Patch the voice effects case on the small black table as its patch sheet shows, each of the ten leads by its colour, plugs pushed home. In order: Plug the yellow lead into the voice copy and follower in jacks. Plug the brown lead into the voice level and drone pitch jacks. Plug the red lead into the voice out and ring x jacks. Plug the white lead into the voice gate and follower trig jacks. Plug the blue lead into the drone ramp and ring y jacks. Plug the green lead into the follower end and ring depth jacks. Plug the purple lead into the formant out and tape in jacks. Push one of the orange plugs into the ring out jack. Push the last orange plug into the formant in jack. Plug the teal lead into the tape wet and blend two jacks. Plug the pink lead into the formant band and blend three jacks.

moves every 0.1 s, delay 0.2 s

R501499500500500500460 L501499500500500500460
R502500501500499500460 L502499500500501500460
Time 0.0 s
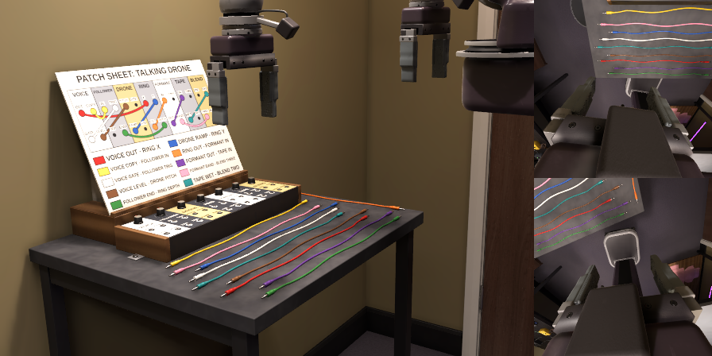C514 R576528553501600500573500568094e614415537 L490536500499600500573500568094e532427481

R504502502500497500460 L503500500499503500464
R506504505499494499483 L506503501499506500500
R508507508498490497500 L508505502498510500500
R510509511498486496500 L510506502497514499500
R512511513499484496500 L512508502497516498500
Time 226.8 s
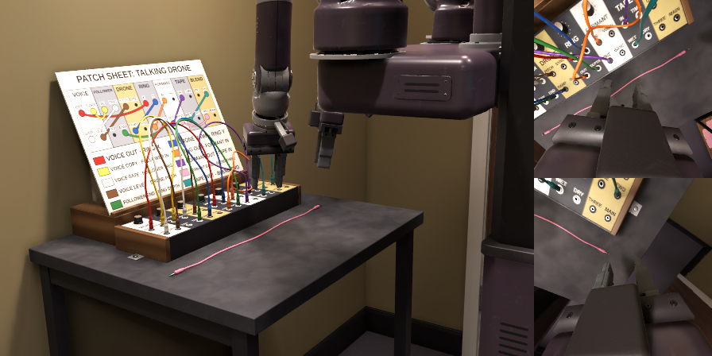C514 R530581605487599500491499600040e542454597 L495579560493596525599503517040e506458526

R500501494505488490500 L482502468486512503500
R500500493505487489500 L482502469486512503500
R499500493505487489500 L482500470486511503500
R498501494505488489500 L482501471485511503500
R498501494505489489500 L483501473484510502500
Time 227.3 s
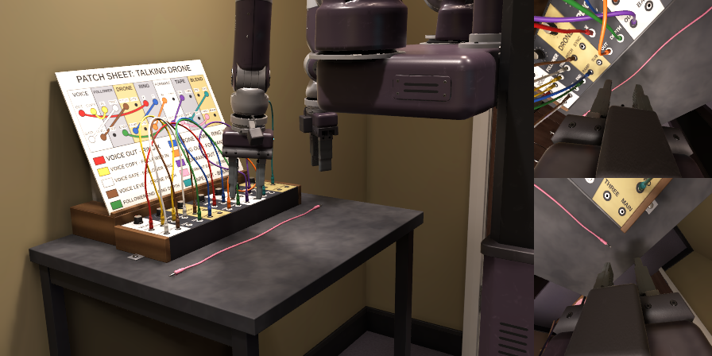C514 R530582602506600507467496594040e536456587 L484581543491600502599509493040e500458522

R499501493506489489500 L484500474484510502500
R499500494506488489500 L485501473484510502500
R499500493506488489500 L484501473484510502500
R499501493506488490500 L484501473485511503500
R499502493507488490500 L484503473485511503500
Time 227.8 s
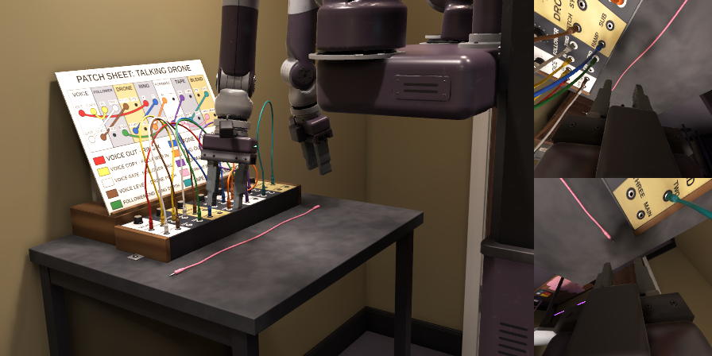C514 R529583599524595520446496584040e528460577 L475582529485596475595507471040e496462523

R499504493507488490500 L484506471486510503500
R498509492507489491500 L482512468487510504500
R498514490508489491500 L481516466488509504500
R498518490508489492500 L482517468490508504500
R499520491506490494500 L484517472492507504500
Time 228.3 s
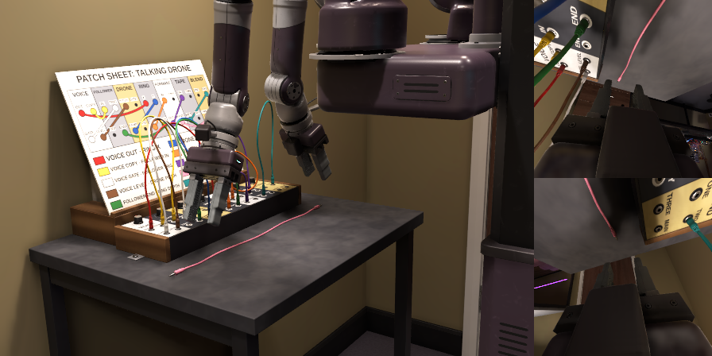C514 R528586595535586538428499569040e521470566 L464586513474586456588502452040e491472522

R500516493504493497500 L489513480495505503500
R500510495503496498500 L495507487497503502500
L499502494499502502500
hold
L501500500
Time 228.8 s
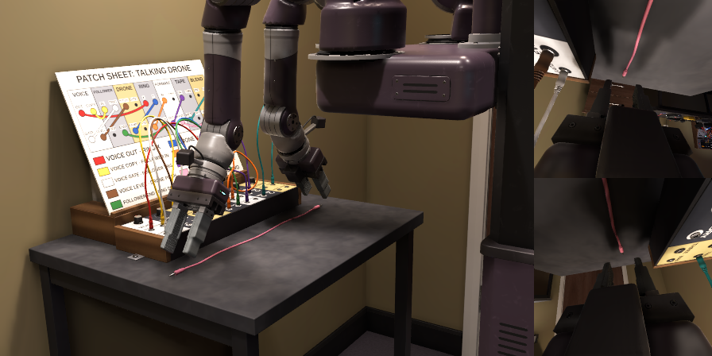C514 R527594592537578550419500559040e517480559 L458593502466579449583500444040e488481519

R501500500
L500499500
hold
hold
hold
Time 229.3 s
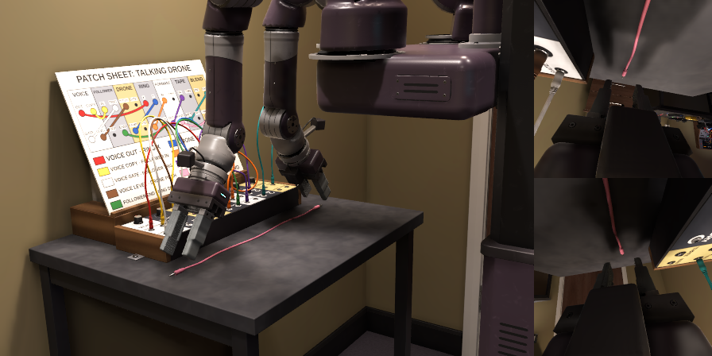C514 R527594592537579550419500559040e517480559 L457593502465579450583501444040e489481519

hold
hold
R502499500 L501500500
hold
R501500500 L501499500
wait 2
R501505501500500500474 L500505499499501500474
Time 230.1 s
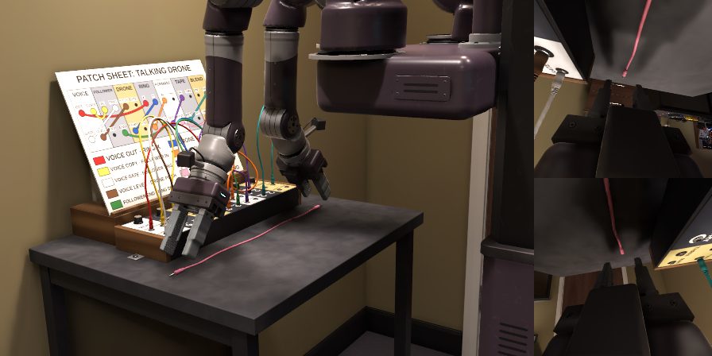C514 R527595592537579550419500559040e517480559 L458593502465579450583501444040e489481519

R502511502 L500511498499503500500
R501513502500500501500 L500514498
R501512501 L500513498500502500500
R501509500 L500509499
R501505500 L501504500
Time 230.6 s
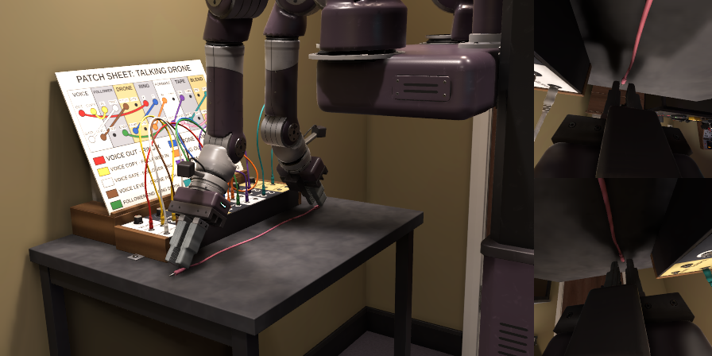C514 R528600593536579550419500559014e518486560 L457599501464578450581500441014e488487519

hold
hold
hold
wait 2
R501501500500500500486 L501502500501500499486
hold
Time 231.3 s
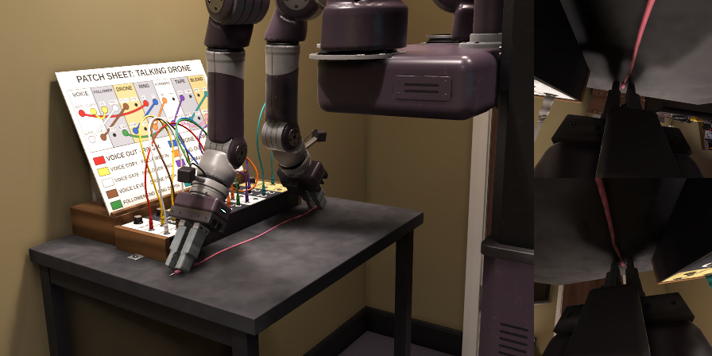C514 R528601593536579550419500559014e518487561 L457600501463578450581500441014e489488519

hold
hold
R500501500
hold
R500501500500500501500
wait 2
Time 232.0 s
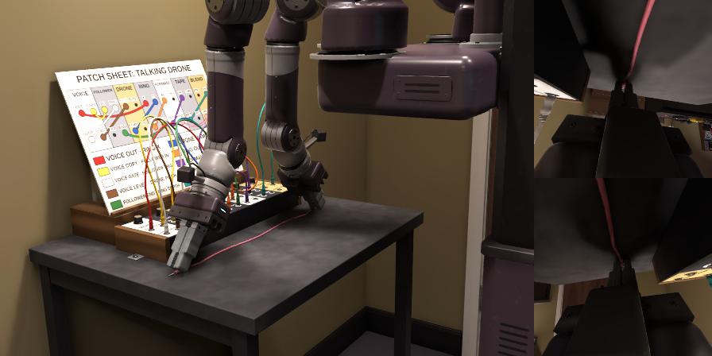C514 R528601593537579550419500559006e518487560 L457600501463578450581500441006e488488519

R500499501499500502500 L501499499502500499500
R500495501497500504500 L502496499504500498500
R502489502495500507500 L502490501508500497500
R504484502493501509500 L503484503511499496500
R504481503489501510500 L505480505513499493500
R505480506486500510500 L507480507514500491500
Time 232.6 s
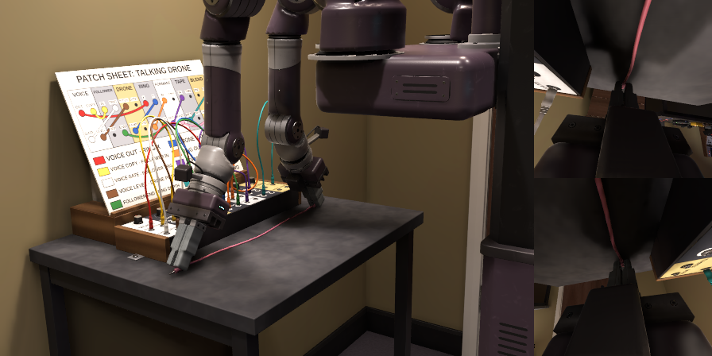C514 R528598594530584545420497559006e521479564 L457597502466584458581503441006e487480516

R507481508485499509500 L508481510514500489500
R507482509484499508500 L509482513513501487500
R507484510483499508500 L510483516513501486500
R508486511483499508500 L512486517513501486500
R508488511485499509500 L513488519514500488500
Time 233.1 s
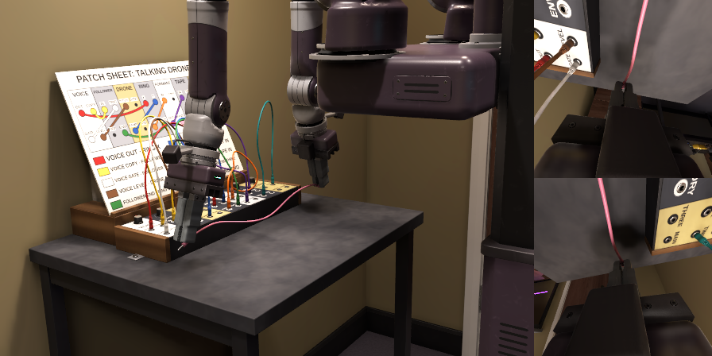C514 R530588597513597520420498560006e533462581 L461587507484597480581502441006e481463509

R508489511486501511500 L514489519515499490500
R509491510488503512500 L515491519516498492500
R509493509490505514500 L515493518517495494500
R507494508492507515500 L516494518517493496500
R507494506493509514500 L515494517517492497500
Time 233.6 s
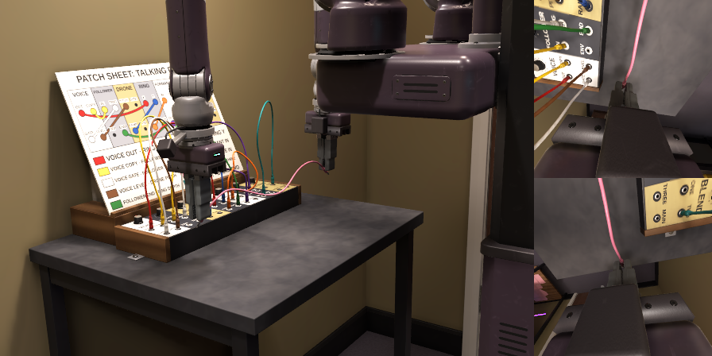C514 R534582603492600494421498562006e546455601 L468581518502600507582502443006e473455509

R506495506494510514500 L514496516516490498500
R504496505495511514500 L512497516516488499500
R503497504496513514500 L511498515515487500500
R503498504496514513500 L510498513514487500500
R503498503496514512500 L509498512514487500500
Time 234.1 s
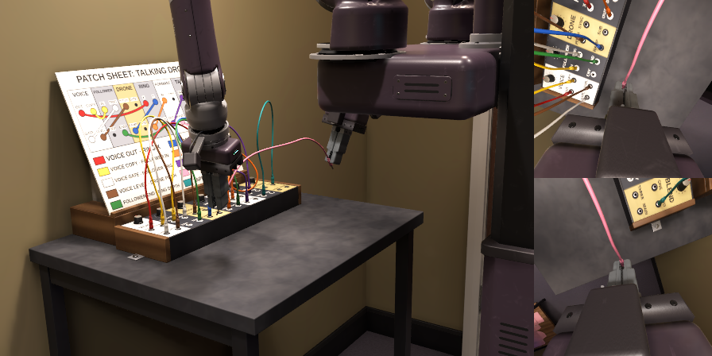C514 R537580607464592488437486576006e562457609 L476578528502593536591513461006e473457508

R502498502496514512500 L509498512513486500500e500516508
R501498501496514512500 L509499512512485499500e502518511
R500499502495515511500 L508500512512485499500e504520514
R500499500494515510500 L508500512512485499500e507521515
R499498500494515510500 L508499511512485498500
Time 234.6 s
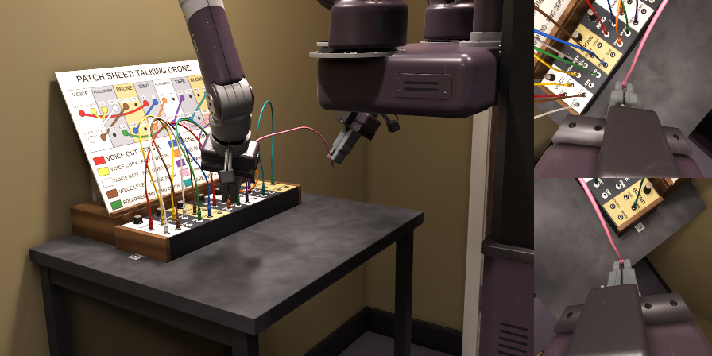C514 R537579609441581494464481591006e573463613 L481578535491582556598518491006e475465512

R498499498494515510500 L507499511512485497500
R497499497493515510500 L506499512512485496500
R495499497492514509500 L507500512511486496500
R493499494492513508500 L508500514511488496500
R487499487493510507500 L510500521509491496500
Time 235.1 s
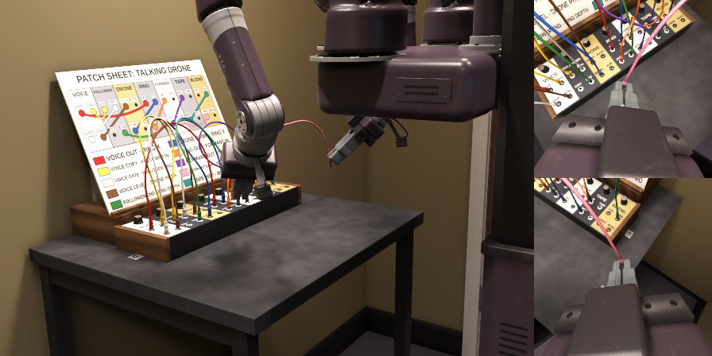C514 R536579609427569504495489599006e578471615 L485577542477569568597510522006e483475522

R480499480495507506500 L514500526507493496500
R473499473497504504500 L516500533504496498500
R468500470498502502500 L516500539
R464501474 L510501540500499500500
R462502481 L503502538
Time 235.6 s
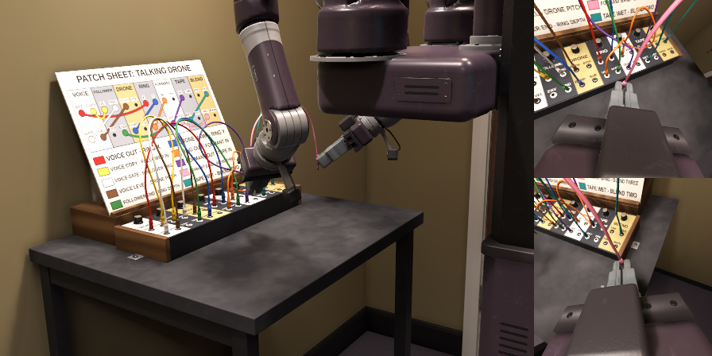C514 R525579600422562508511500599006e563477611 L492578557472562573594500535006e502477534

R465504490 L496505532
R472506497 L493506524
R482507499 L495507515
R491507500 L498507507
R497506499 L499505502
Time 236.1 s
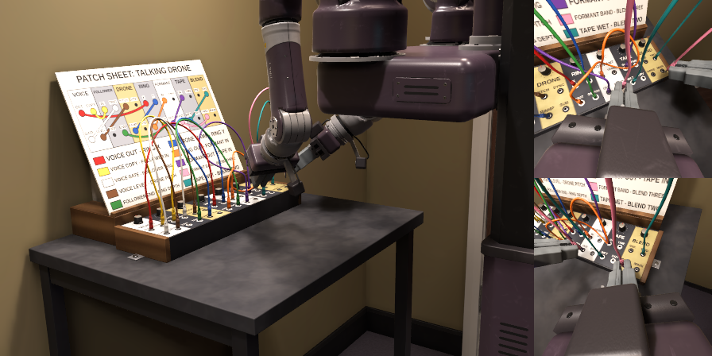C514 R508582594422562508511500599006e545479602 L492581576471562573593500536006e507477538

R500503499 L500503499
L500501498
hold
hold
hold
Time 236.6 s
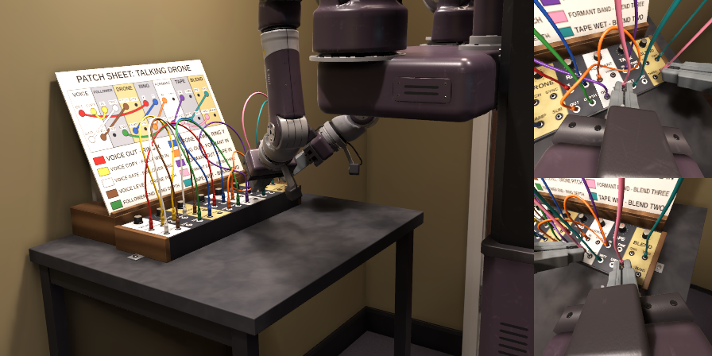C514 R506585595422562508511500599006e544481602 L491583577471562573593500536006e507479538

hold
hold
hold
R500499498 L500499498
hold
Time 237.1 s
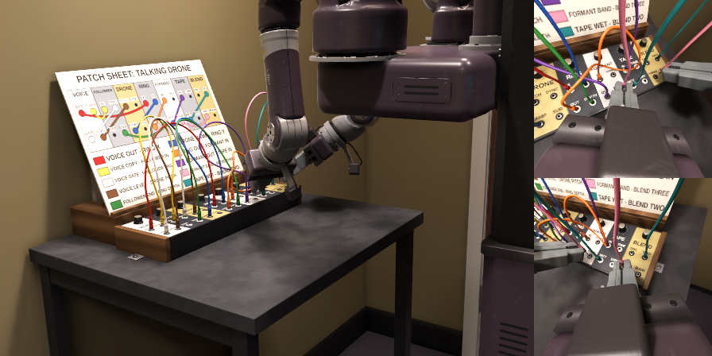C514 R506585595422562508511500599006e544481602 L491583577471562573593500536006e507479538

R500499498
hold
hold
R500504499 L500502499
R500508499 L500505499
R500507499 L500506498
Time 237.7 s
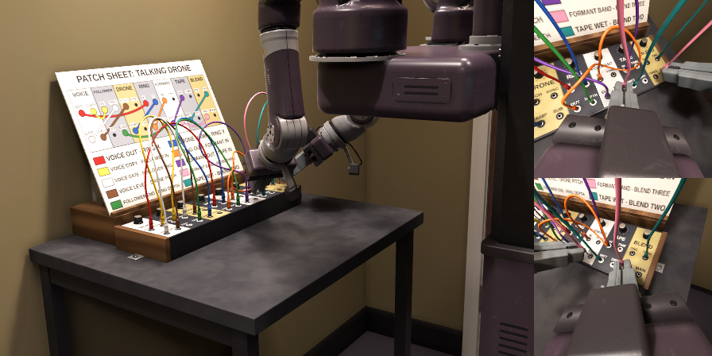C514 R506585594422562508511500599006e543482601 L491584577471562573593500536006e507480538

R500504499 L500504498
R500501500 L501501499
L501500500
R498499500 L500499501
R497499499 L498499501
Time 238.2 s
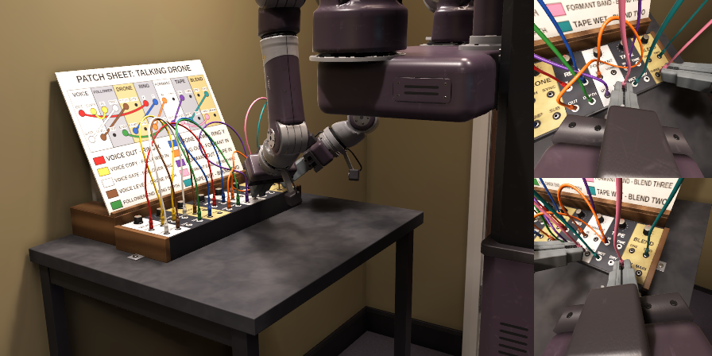C514 R506588594422562508510500599006e544484602 L491586577471562573593500536006e507482538

R498499497 L497499500
R500499496500500501500 L497499498
R501500496 L498499496
R503500497 L500500495
R503499499 L502500496
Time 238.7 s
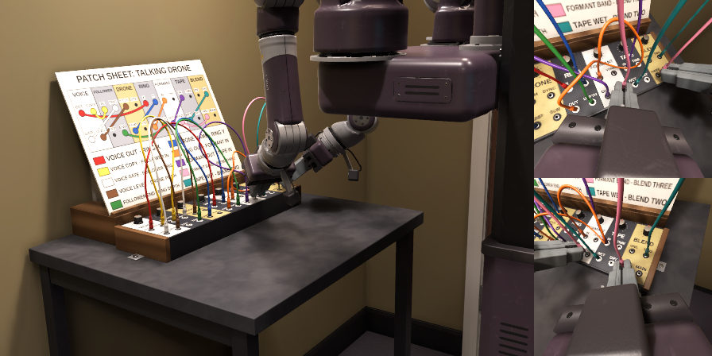C514 R506588594421561509511500599006e543485601 L491586577472562573593500536006e506482538

R502499500 L503500497
R501499501 L503499499
R499500501 L502500501
R499501500 L501501500
R499502498 L499502499
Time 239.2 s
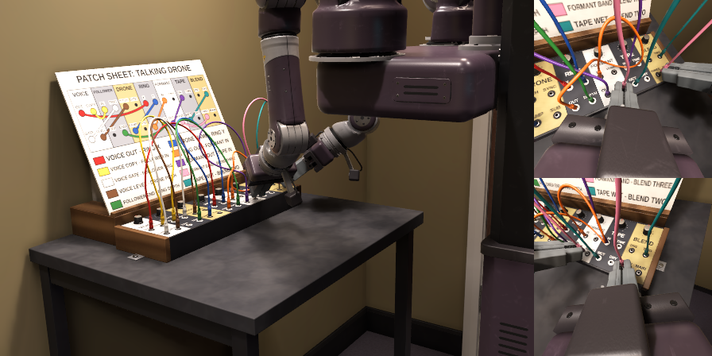C514 R506588594421561508510501599006e544485602 L491586577471562573593501536006e507482538

hold
hold
hold
R501501499500500498500 L500501498496500498500
R501502498499500495500 L500501498491500497500
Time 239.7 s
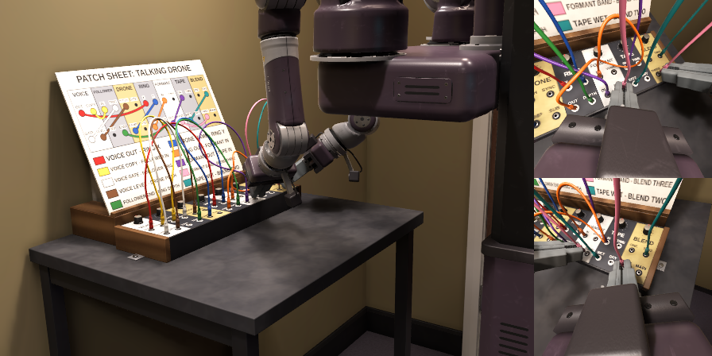C514 R506588594421561508511500599006e544485601 L491586577471562573593500536006e507482538

R502501498499500489500 L501501497487500495500
R502500498499500484500 L501500497484500493500
R502498498499500482500 L501498497482500493500
R502498498498500482500 L501497496482500493500
R502498498498500483500 L501497497483500493500
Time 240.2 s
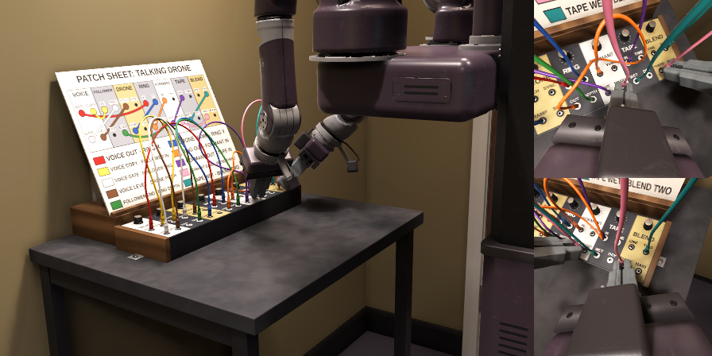C514 R507589594437577507511500599006e538475597 L491587576479581554593501536006e506472538

R502497498498500483500 L501497498484500493500
R502497498498500483500 L501498498490500496500
R502497498499500485500
R502497498500500491500
hold
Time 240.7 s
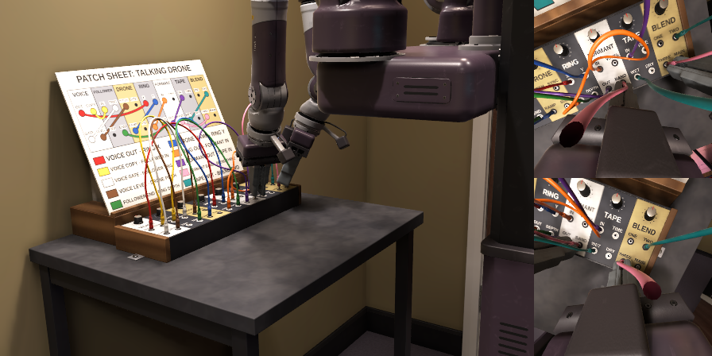C514 R508588594465594504511500599006e531464590 L491586576486593535593501536006e506466538

hold
hold
hold
hold
R500499499500500503500 L500499498502500501500
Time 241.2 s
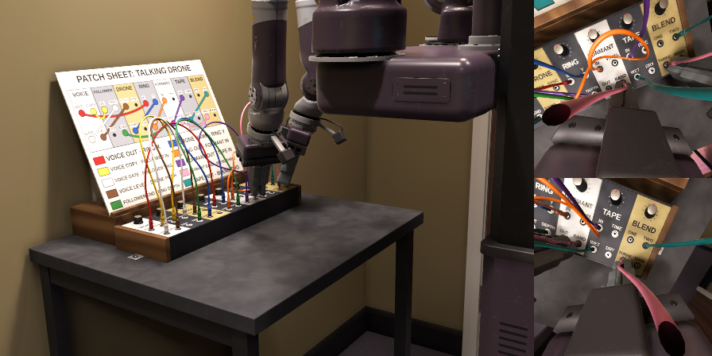C514 R508588594467594504511500599006e531464589 L491586576486593535593501536006e506466538

R501501499500500506500 L500500498504500502500
R501504499 L500503498
R500506499 L500507498
R500507499500500497500 L500509498498500498500
R500508499 L500511497497500498500
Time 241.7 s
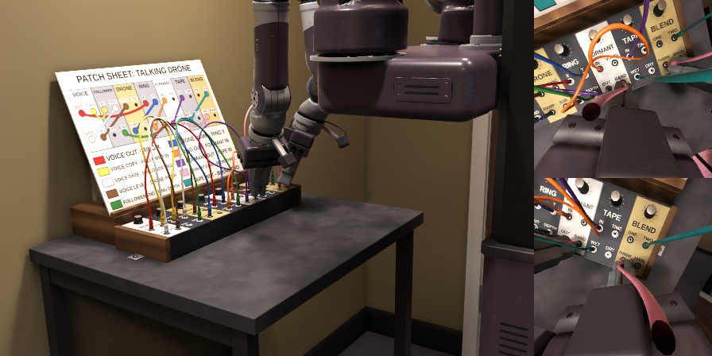C514 R508589594462592504511500599006e532466590 L491587576484591539593501536006e506468538

R501508499500499500500 L500511496499500500500
R502506499500499502500 L501508496501499501500
hold
R501504499500501497500 L501507496496500498500
R501502499 L500504497
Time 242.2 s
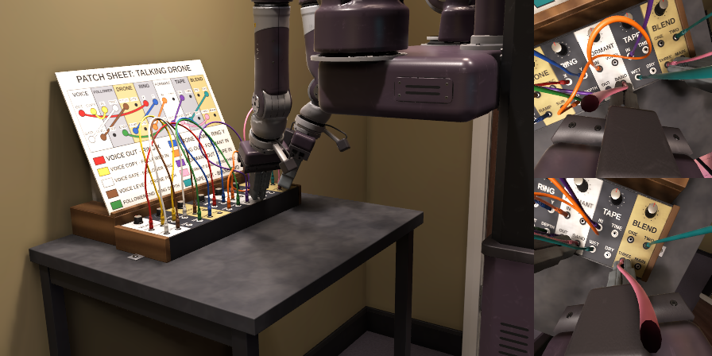C514 R508590594460592504511500599006e532467591 L491588576483590541593501536006e506469538

R500500499499500498500 L500500498
hold
L500500498
hold
hold
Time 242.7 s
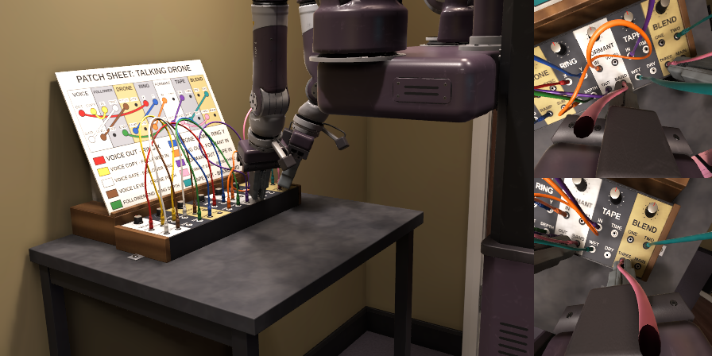C514 R508590594463593503511501599006e531466590 L491588576485591538593500536006e506468538

R500500499500500500510 L500500498500500500510
R500500499500500500509 L500500498500500500509
hold
hold
R502498499 L501498498
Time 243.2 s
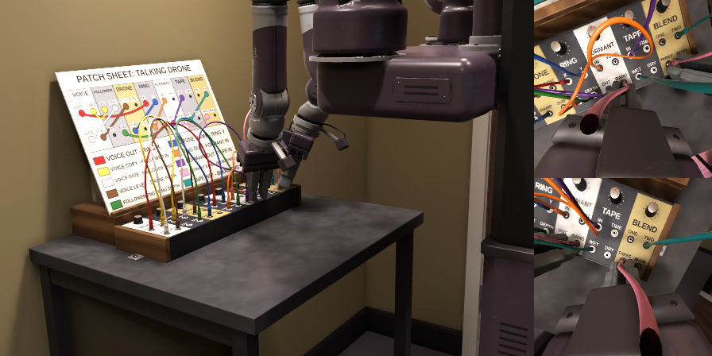C514 R508590594463593503511501599015e531467591 L491588575485591538593500536015e506469538

R505497499 L502497495
R512492498e503494506 L505492488e500499498
R523485496 L509484477
R528481495 L510480473
R526482496 L510482475
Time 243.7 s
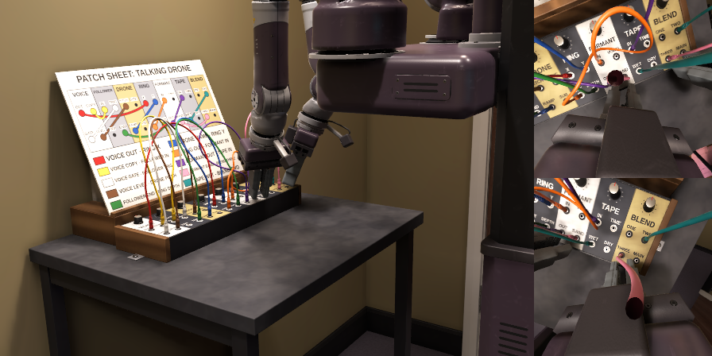C514 R513587594463593503511501599015e534463593 L493584570485591538593500536015e506464537

R517487497 L507487483
R507494498 L502494492
hold
hold
hold
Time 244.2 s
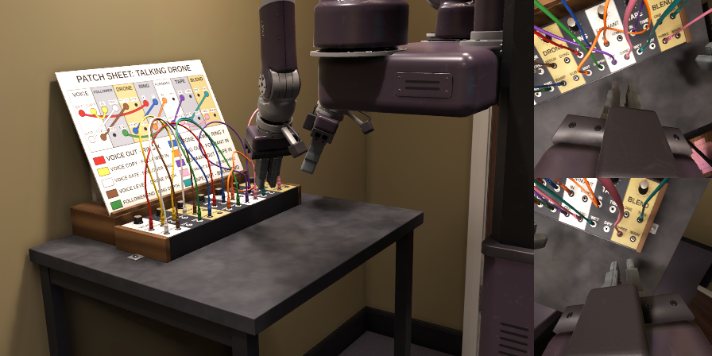C514 R521581593463593503511501599015e539458595 L496579563485591538593500536015e507458534

hold
hold
R504496496501500500525 L504496496500500500525
R508491493 L508491493
R515483488 L515483488
